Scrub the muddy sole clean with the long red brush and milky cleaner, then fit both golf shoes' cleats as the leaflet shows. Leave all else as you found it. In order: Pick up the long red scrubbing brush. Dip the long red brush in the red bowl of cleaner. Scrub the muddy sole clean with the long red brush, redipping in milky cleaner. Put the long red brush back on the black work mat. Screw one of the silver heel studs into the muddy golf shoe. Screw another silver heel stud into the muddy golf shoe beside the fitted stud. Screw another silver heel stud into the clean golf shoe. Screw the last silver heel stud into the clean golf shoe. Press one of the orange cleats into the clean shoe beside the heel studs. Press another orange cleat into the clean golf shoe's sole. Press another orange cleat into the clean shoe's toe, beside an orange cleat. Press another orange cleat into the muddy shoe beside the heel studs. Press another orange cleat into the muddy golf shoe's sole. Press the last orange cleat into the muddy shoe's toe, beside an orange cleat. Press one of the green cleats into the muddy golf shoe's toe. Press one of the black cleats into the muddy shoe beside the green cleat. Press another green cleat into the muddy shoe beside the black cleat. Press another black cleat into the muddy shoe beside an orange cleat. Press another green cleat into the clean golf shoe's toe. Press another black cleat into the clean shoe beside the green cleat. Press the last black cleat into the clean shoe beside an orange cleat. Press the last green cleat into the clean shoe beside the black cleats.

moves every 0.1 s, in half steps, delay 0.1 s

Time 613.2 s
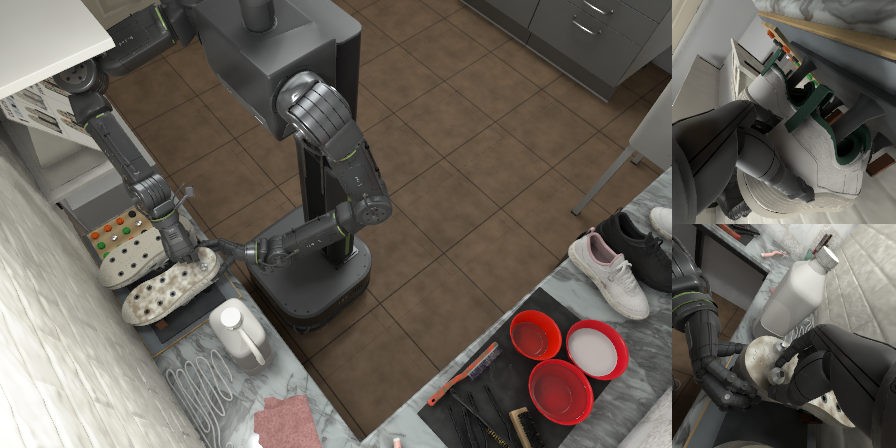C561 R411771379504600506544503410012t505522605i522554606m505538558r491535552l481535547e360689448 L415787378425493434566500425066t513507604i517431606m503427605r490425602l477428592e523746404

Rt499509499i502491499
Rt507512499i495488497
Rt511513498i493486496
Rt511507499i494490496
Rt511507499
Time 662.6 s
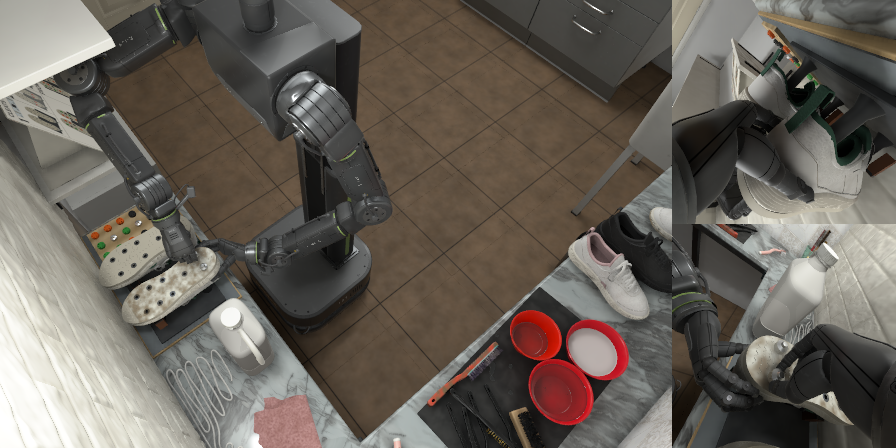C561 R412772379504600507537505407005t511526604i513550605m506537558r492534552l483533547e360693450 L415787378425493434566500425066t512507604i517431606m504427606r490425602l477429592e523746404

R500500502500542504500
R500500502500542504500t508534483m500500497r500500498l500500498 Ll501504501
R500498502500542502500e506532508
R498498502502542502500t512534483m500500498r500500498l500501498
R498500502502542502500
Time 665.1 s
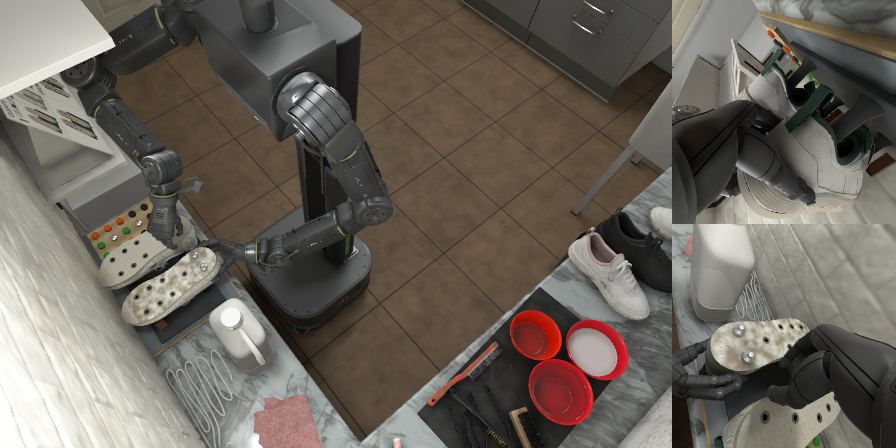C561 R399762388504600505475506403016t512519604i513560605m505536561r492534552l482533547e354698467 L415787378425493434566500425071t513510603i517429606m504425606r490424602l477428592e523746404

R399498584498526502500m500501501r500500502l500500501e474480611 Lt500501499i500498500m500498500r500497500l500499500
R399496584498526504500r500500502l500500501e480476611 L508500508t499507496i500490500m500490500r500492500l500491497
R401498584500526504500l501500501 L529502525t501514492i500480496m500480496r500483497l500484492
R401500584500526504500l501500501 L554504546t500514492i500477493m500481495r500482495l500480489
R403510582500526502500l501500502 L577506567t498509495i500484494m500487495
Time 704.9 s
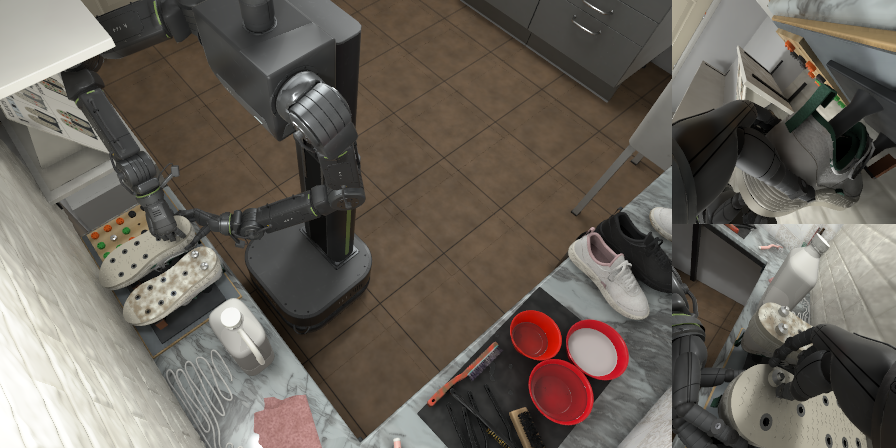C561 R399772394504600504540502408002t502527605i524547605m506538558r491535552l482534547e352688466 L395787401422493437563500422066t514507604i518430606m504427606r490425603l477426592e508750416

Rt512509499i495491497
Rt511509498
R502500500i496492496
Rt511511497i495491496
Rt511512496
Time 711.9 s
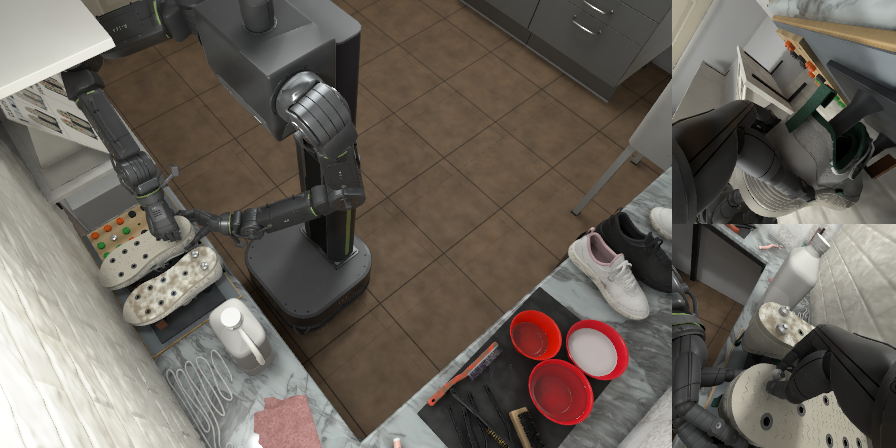C561 R399772394505600504540502408009t514523605i513552606m506538558r491535552l482534547e352688466 L395787401422493437563500422066t513507604i518430606m504426606r490425603l477426592e508750416

Rt499497500i501504500
Rt493499500i506502500
Rt488502500i511498500 Lr499504500
Rt487505500i512495500
Rt492507500i507493500
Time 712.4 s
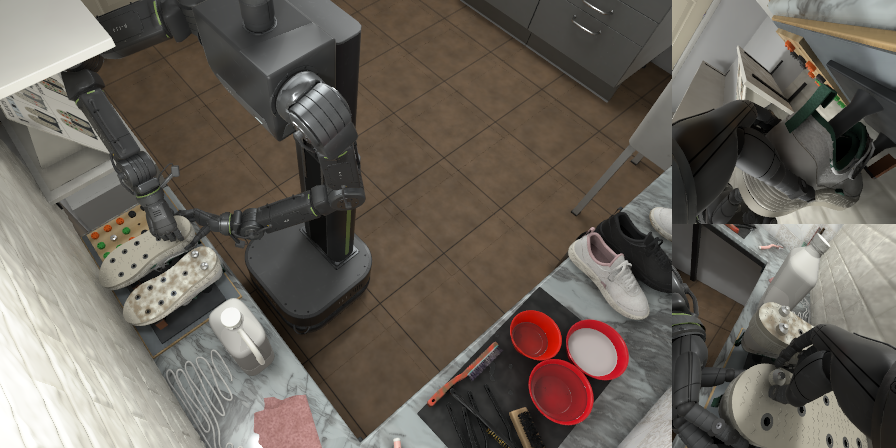C561 R399772394505600504540502408011t505522605i523554606m506538558r491535552l482534547e352688466 L395787401422493437563500422066t513507604i518430606m504426606r490425603l477426592e508750416

Rt501510499i500491498
Rt508513498i494487496
Rt510514497i493487495
Rt511509499i495491497
Ri495492497
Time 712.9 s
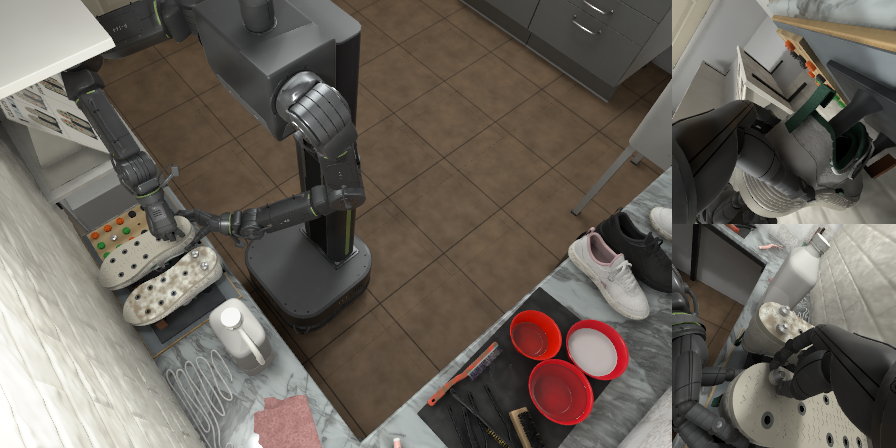C561 R399772394505600504540502408001t503528605i522546605m506538558r491535552l482534547e352688466 L395787401422493437563500422066t514507604i518430606m504427606r489425603l477426592e508750416

Rt511509498
Rt511511497i495491496
Rt511512496
R502500500t511513495i496490495
Ri497489495
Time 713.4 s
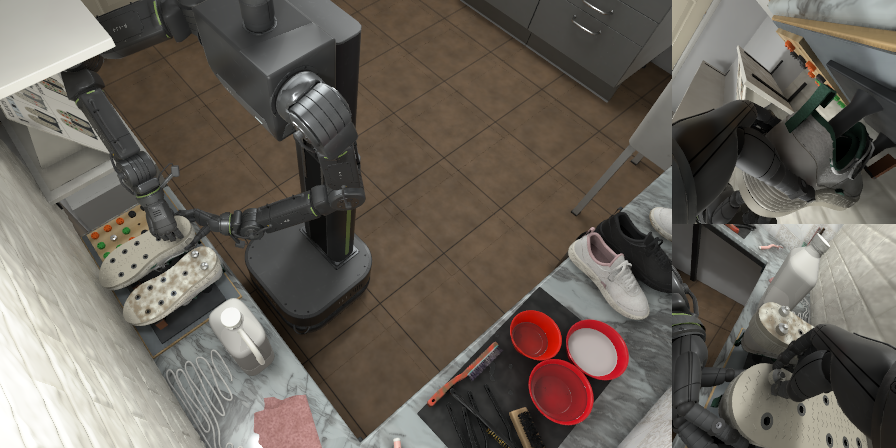C561 R399772394505600504540502408006t509525605i518549606m506538558r491535552l482534547e352688466 L395787401422493437563500422066t513507604i518430606m504427606r489425603l477426592e508750416

Rt508515495
Rt507515495i499488496
Rt503499499i498503500
Rt502496499i498506500
Rt500496500
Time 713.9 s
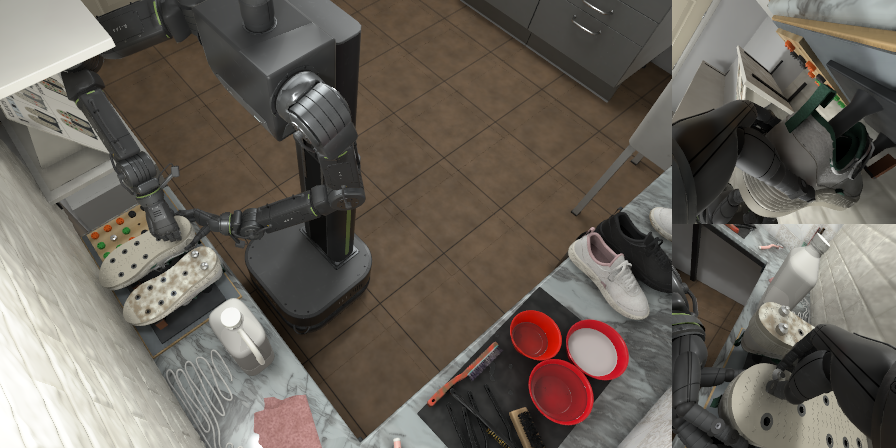C561 R399772394505600504540502408010t515523604i513552605m506538558r491535552l482534547e352688466 L395787401422493437563500422066t513507604i518430606m504426606r489425603l477426592e508750416

Rt495498500i504503500
Rt489501500i509499500
Rt487505500i512496500
Rt490507500i509494500
Rt498509500i503492499
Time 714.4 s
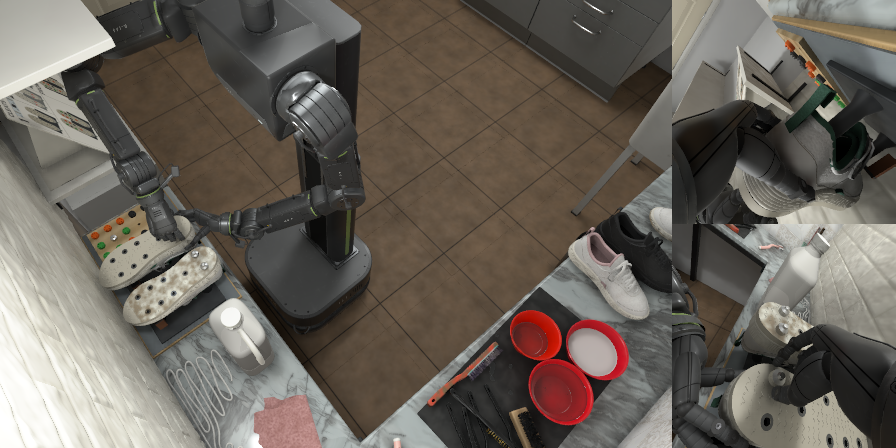C561 R399772394505600504540502408008t502524605i524552605m506538558r491535552l482534547e352688466 L395787401422493437563500422066t513507604i518430606m504426606r489425603l477426592e508750416

Rt505512499i496489497
Rt510513498i493487496
Rt512509499i495491497
Rt511509498
Rt511509498i496492497
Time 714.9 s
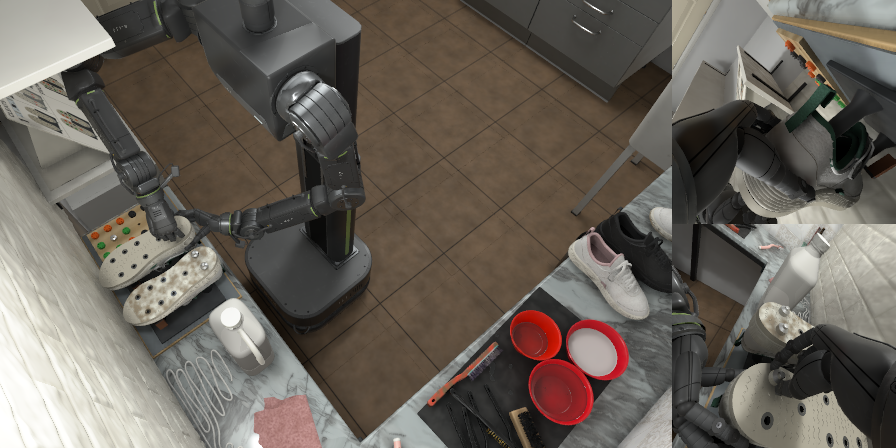C561 R399772394504600504540502408002t505527605i522547605m506538558r491535552l482534547e352688466 L395787401422493437563500422066t514507604i518430606m504427606r489425603l477426592e508750416

Rt511511497i495491496
Rt511512496 Lt497467502r501504500
Ri496490495
Rt510514495i497489495
Ri497489495
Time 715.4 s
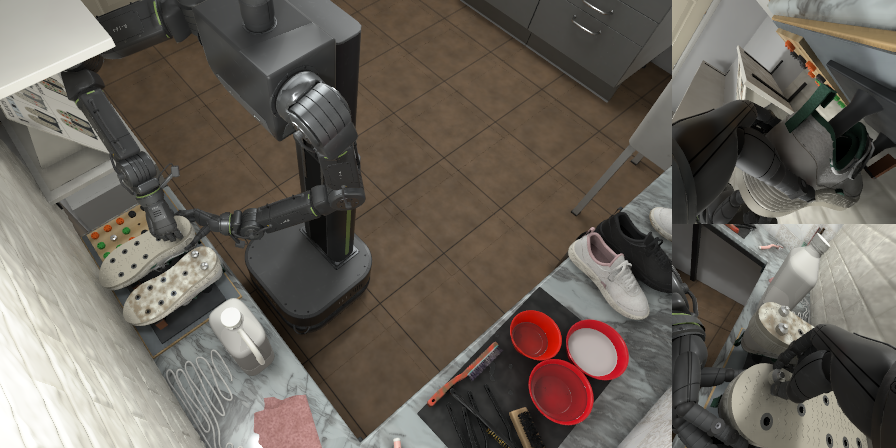C561 R399772394505600504540502408007t509524605i517549605m506538558r491535552l482534547e352688466 L395787401422493437563500422066t513507604i518430606m504426606r490425603l477426592e508750416

hold
Rt504501499i497502500
Rt504497499i499505500
Rt502496499i499506500
Rt498497500i502504500
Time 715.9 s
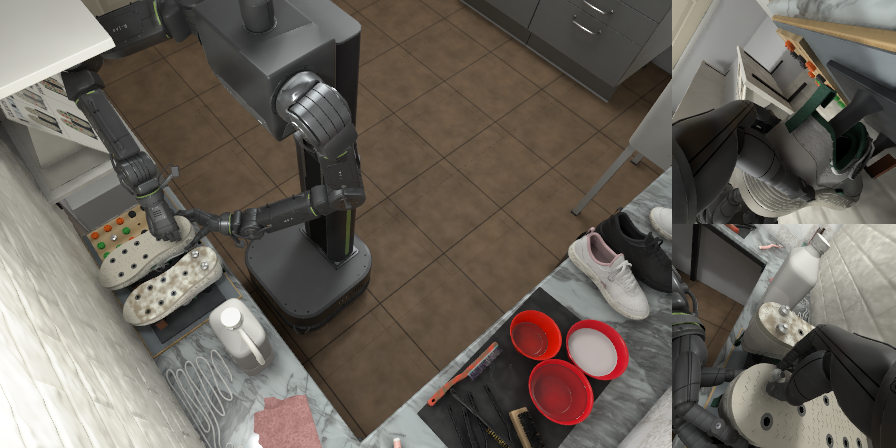C561 R399772394505600504540502408012t515522604i513554605m506538558r491535552l482534547e352688466 L395787401422493437563500422066t513507604i518430606m504426606r490425603l477426592e508750416

Rt491500500i507501500
Rt487504500i511497500
Rt488506500i512495500
Rt495507500i506493500
Rt503510499i499490498
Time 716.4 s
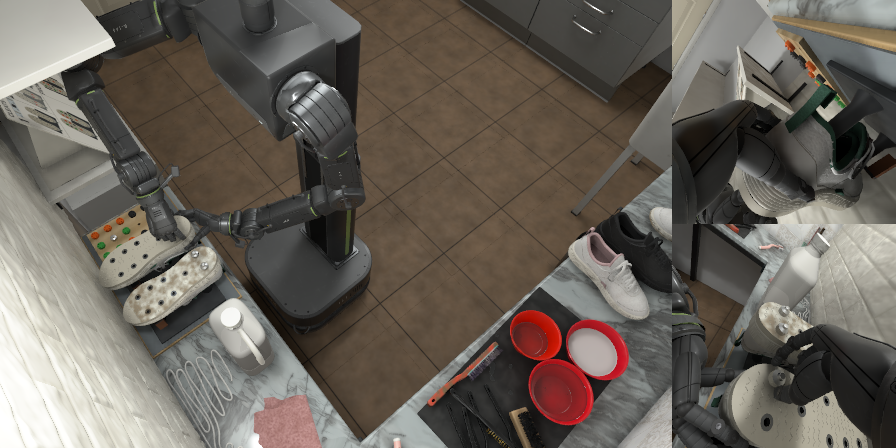C561 R399772394505600504540502408007t501525604i526551605m506538558r491535552l482534547e352688466 L395787401422493437563500422066t513507604i518430606m504426606r490425603l477426592e508750416

Rt509513498i493486496
Rt512510499
hold
Rt511510498i496492497
Ri495492496
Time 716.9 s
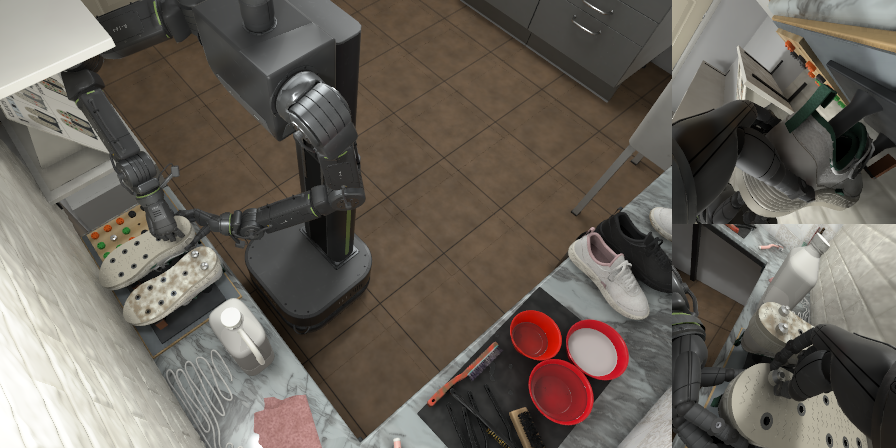C561 R399772394505600504540502408003t505526605i522546605m506538558r491535552l482534547e352688466 L395787401422493437563500422066t513507604i518430606m504426606r490425603l477426592e508750416

Rt511512497i495491496
Rt511512496
Rt511514495i497490495
Ri497489495
hold
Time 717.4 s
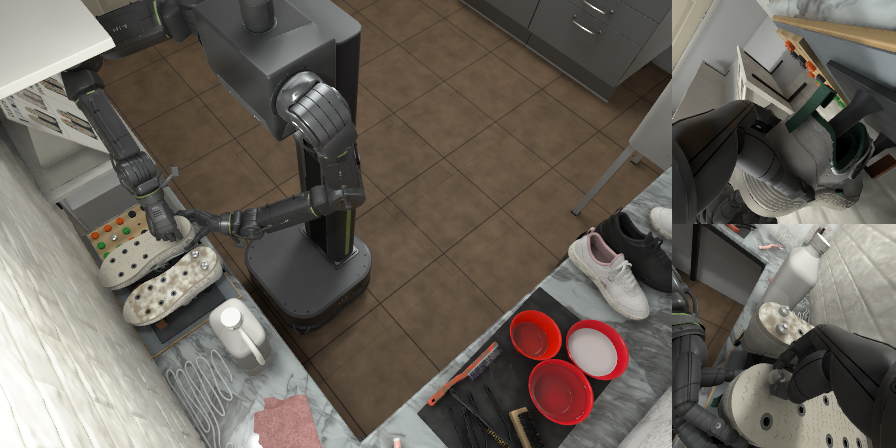C561 R399772394505600504540502408007t511524605i516550605m506538558r491535552l482534547e352688466 L395787401422493437563500422066t513507604i518430606m504426606r490425603l477426592e508750416

Rt505501499i497502500
Rt503499500i498504501
Rt503497500i499506501
Rt500497500i500504500
Rt494498500i505503500
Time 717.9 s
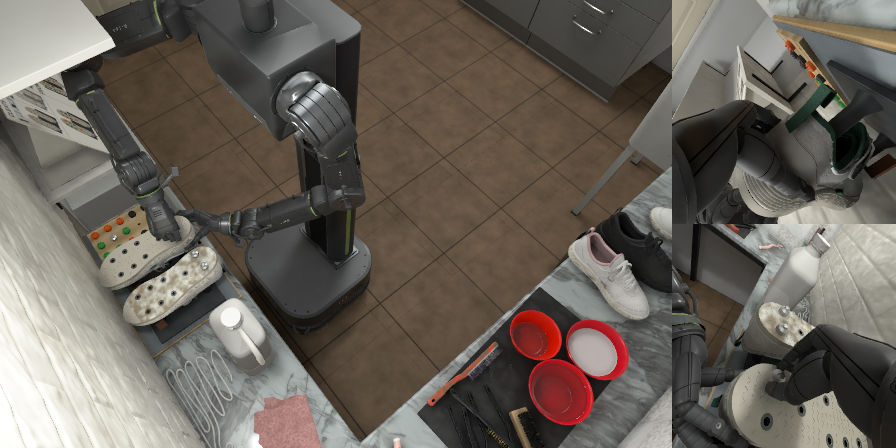C561 R399772394505600504540502408012t515521605i513555606m506538558r491535552l482534547e352688466 L395787401422493437563500422066t513507604i518430606m504426606r490425603l477426592e508750416

Rt488502500i510499500
Rt486505500i512495500
Rt491507499i508494499
Rt499509499i501491498
Rt507512498i495488497
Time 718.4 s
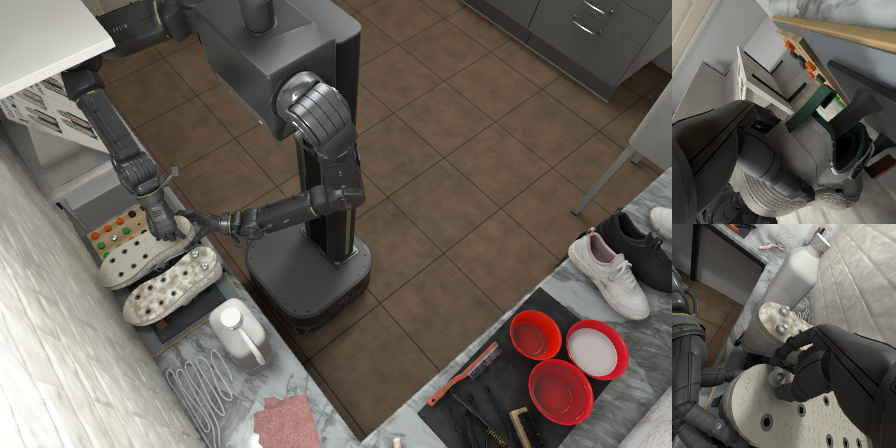C561 R399772394505600504540502408005t501526604i525550605m506538558r491535552l482534547e352688466 L395787401422493437563500422066t513507604i518430606m504426606r490425603l477426592e508750416

Rt511514498i494486496
Rt512509499i496491498
Ri496492497
Rt511509498i495492496
Rt511510497i495491495
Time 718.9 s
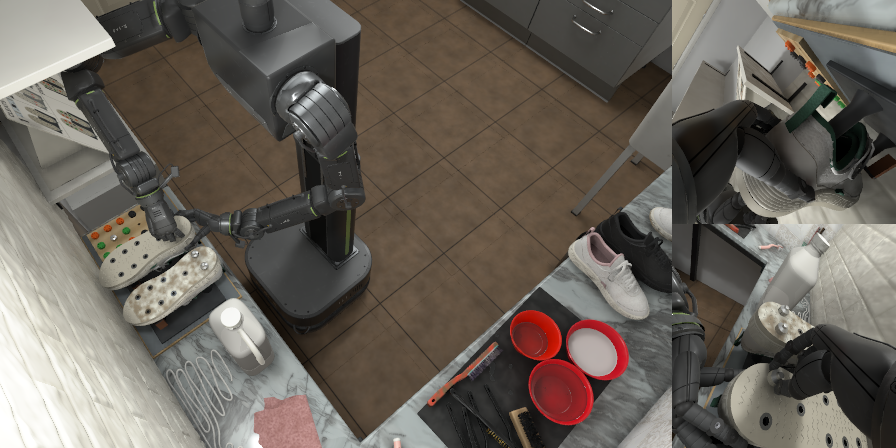C561 R399772394505600504540502408003t505527605i522546605m506538558r491535552l482534547e352688466 L395787401422493437563500422066t513507604i518430606m504426606r490425603l477426592e508750416

Rt511511496i495491495
Rt511513496
Rt511514496i496490496
Rt510515495
hold
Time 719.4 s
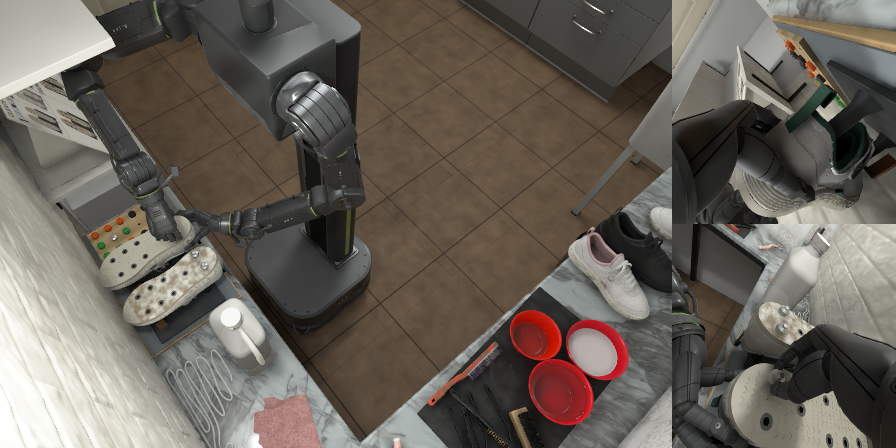C561 R399772394505600504540502408007t510524605i515550605m506538558r491535552l482534547e352688466 L395787401422493437563500422066t513507604i518430606m504426606r490425603l477426592e508750416

Rt505500499i498502500
Rt504497499i498505500
Rt503496500i498506500
Rt498498500i503504500
Rt491500500i508501500
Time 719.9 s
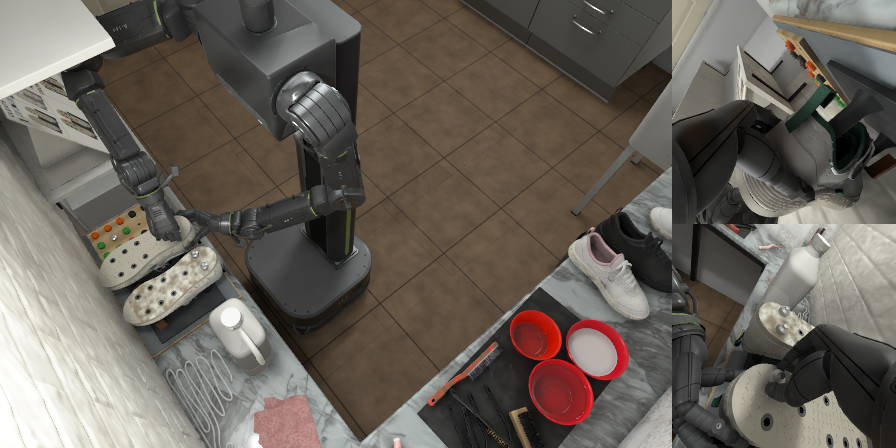C561 R399772394505600504540502408013t514521605i513555605m506538558r491535552l482534547e352688466 L395787401422493437563500422066t513507604i518430606m504426606r490425603l477426592e508750416

Rt487504500i512496500
Rt488506500i510495500
Rt496508500i504492499
Rt504511499i497489498
Rt510514498i494486496
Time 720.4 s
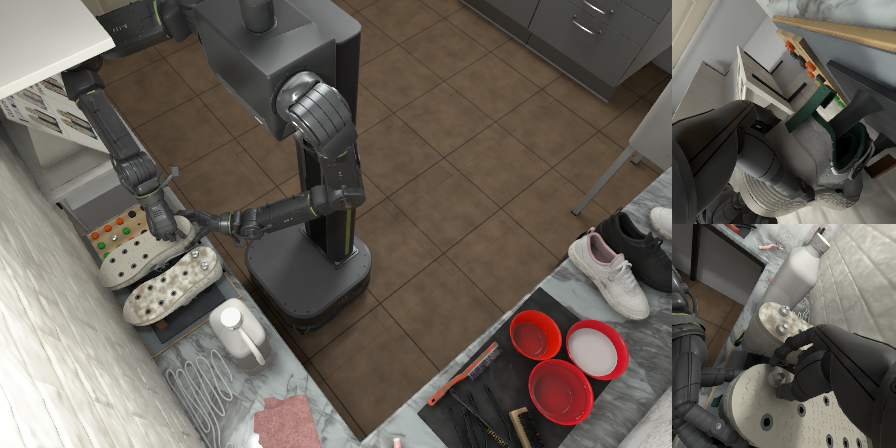C561 R399772394504600504540502408003t502527605i524547605m506538558r491535552l482534547e352688466 L395787401422493437563500422066t513507604i518430606m504426606r490425603l477426592e508750416

Rt512510499
Ri495492497
Rt511510498
Rt511511497i494492496
Rt511512496
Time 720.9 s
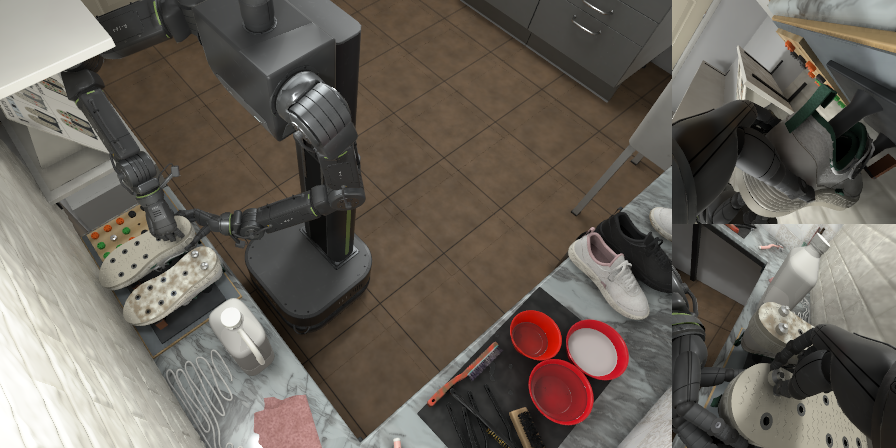C561 R399772394504600504540502408004t506526605i521547605m506538558r491535552l482534547e352688466 L395787401422493437563500422066t513507604i518430606m504426606r490425603l477426592e508750416

Ri496490495
Rt510514495i496490495
Rt510515495
hold
Rt505501499i499502500
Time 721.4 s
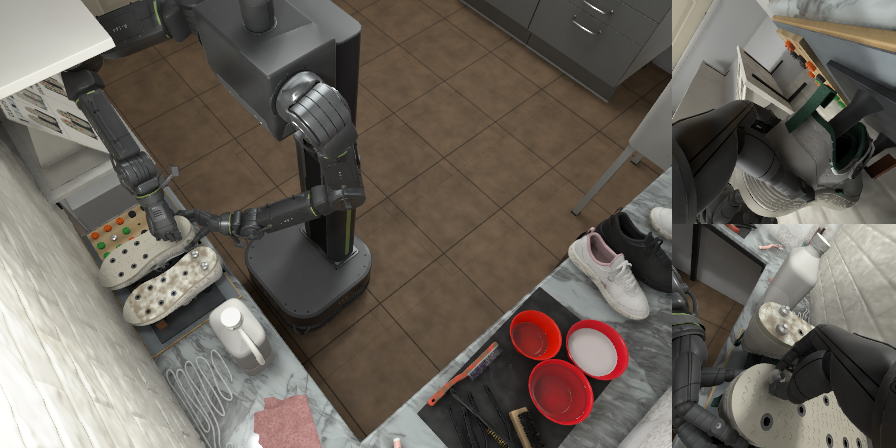C561 R399772394504600504540502408007t512524605i513550605m506538558r491535552l482534547e352688466 L395787401422493437563500422066t513507604i518430606m504426606r490425603l477426592e508750416

Rt503498499i499504500 Lt499467502m500515498
Rt503496499i499505500
Rt500497500i501504500
Rt493499500i506502500
Rt488503500i511498500
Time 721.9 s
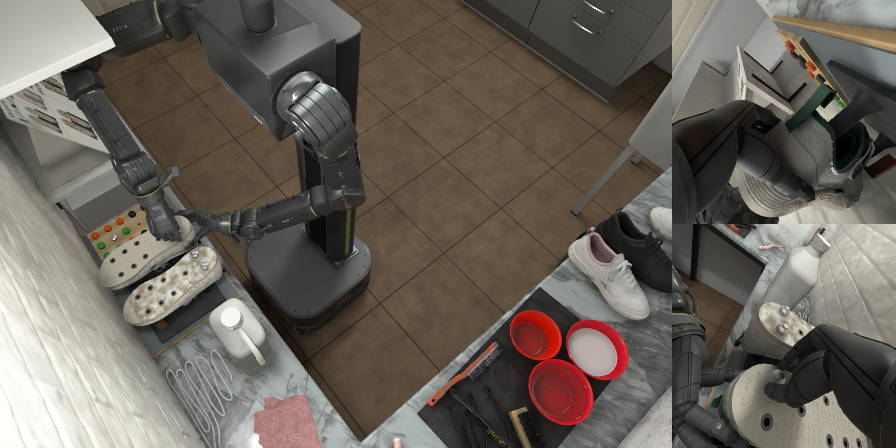C561 R399772394505600504540502408014t513520604i514555605m506538558r491535552l482534547e352688466 L395787401422493437563500422066t513507604i518430606m504426606r490425603l477426592e508750416

Rt487506500i512495500
Rt492507500i507493500
Rt501510500i500491499
Rt508513499i494487497
Rt510514498i493487496
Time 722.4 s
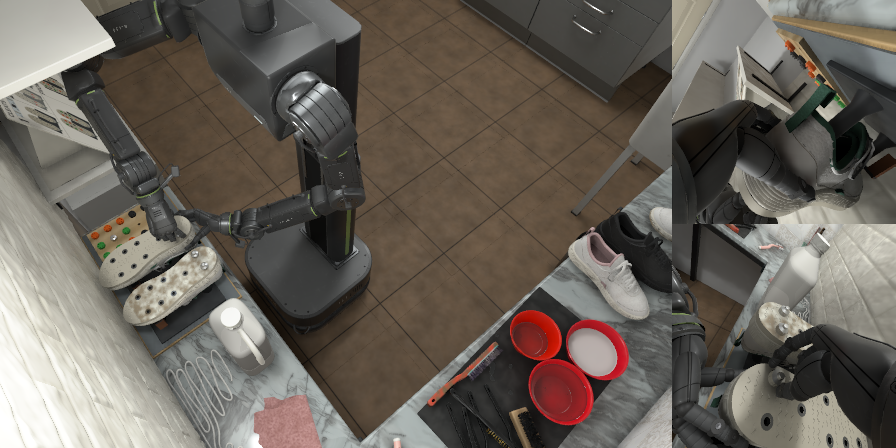C561 R399772394504600504540502408001t503528605i524546605m506538558r491535552l482534547e352688466 L395787401422493437563500422066t514507604i518430606m504427606r490425603l477426592e508750416

Rt511509499i495491497
R502500500t511509498
Ri496492496
hold
Rt510511497i496491496
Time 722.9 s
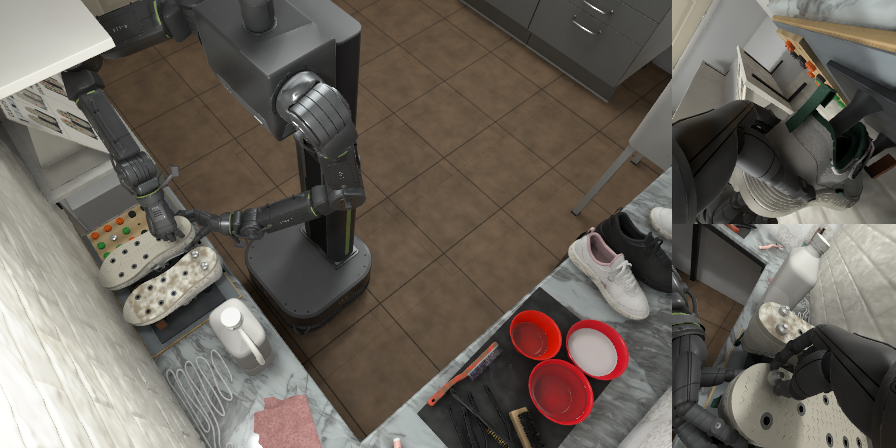C561 R399772394505600504540502408004t506526605i521547605m506538558r491535552l482534547e352688466 L395787401422493437563500422066t514507604i518430606m504427606r490425603l477426592e508750416

Ri496491496
hold
Rt510512497
Rt509513496 Lt497467502
Rt500499499i500503500
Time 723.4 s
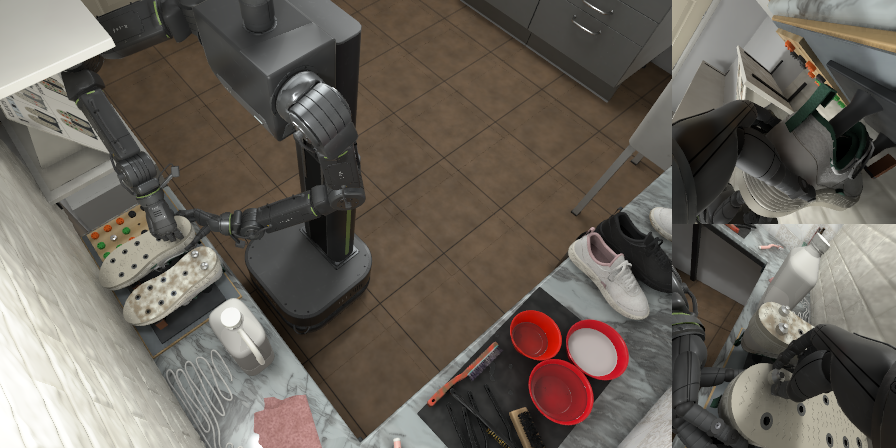C561 R399772394505600504540502408006t509525605i519549605m506538558r491535552l482534547e352688466 L395787401422493437563500422066t514507604i518430606m504427606r490425603l477426592e508750416

Rt498497499i501506500
hold
Rt496499500i503502500
Rt495502500i505499500
Rt494503500i506496500
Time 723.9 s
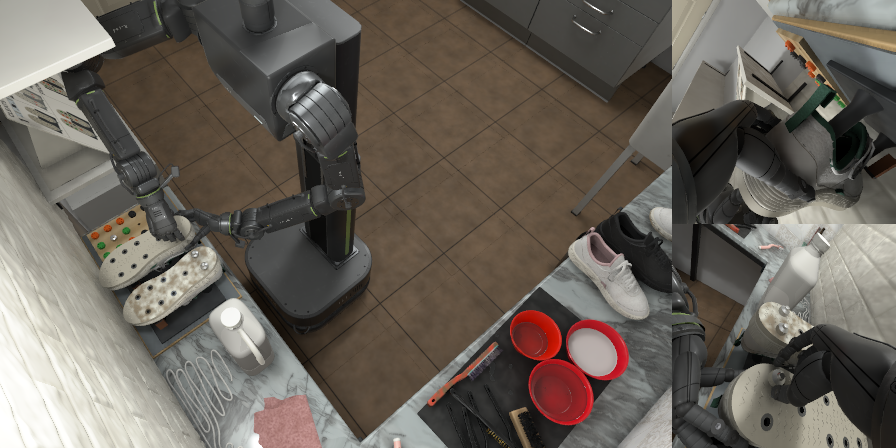C561 R399772394505600504540502408011t505522604i522554605m506538558r491535552l482534547e352688466 L395787401422493437563500422066t514507604i518430606m504426606r490425603l477426592e508750416

Rt496505500i504496500
Rt501507500i500493499
Rt507511499i495489497
Rt510513498i493487496
Rt512509499i495491497
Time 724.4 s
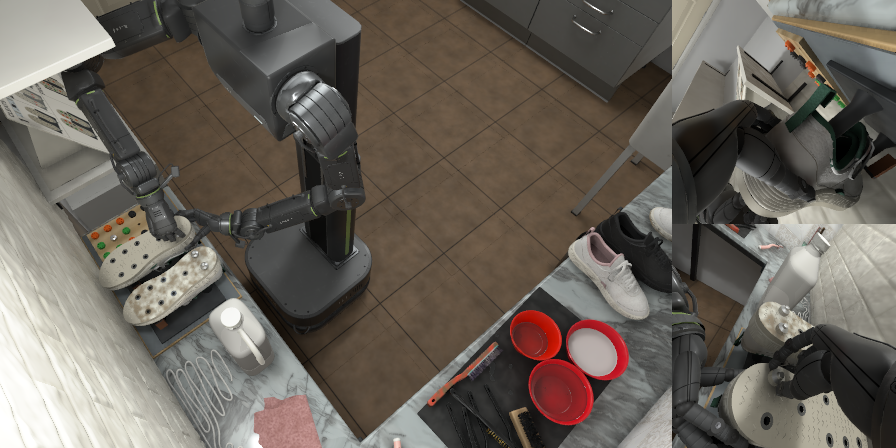C561 R399772394504600504540502408001t503528605i523546605m506538558r491535552l482534547e352688466 L395787401422493437563500422066t514507604i518430606m504426606r490425603l477426592e508750416

hold
hold
hold
hold
Ri496491496
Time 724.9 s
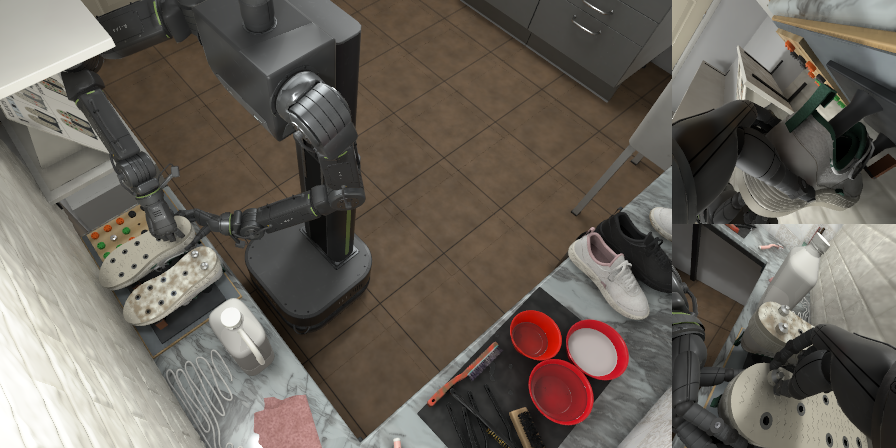C561 R399772394504600504540502408002t505527605i523546605m506538558r491535552l482534547e352688466 L395787401422493437563500422066t514507604i518430606m504426606r490425603l477426592e508750416

hold
Rt510510498
hold
Rt507512497
Rt502506498i499497498
